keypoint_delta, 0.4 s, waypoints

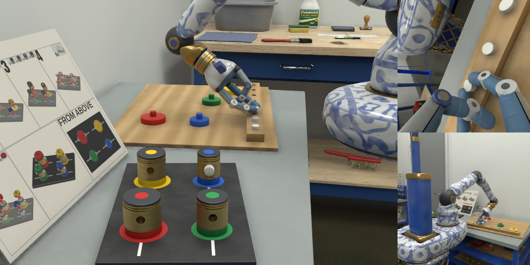R 142 341 1165, 76 58 -29, -54 81 21, 26, tips 0 29 102, 15 8 148, -15 8 148. Base. Camera 399, 0 34 94, 100 0 0

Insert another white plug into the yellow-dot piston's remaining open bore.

R501448483479535509493506510i493498498m506499498 B500500500
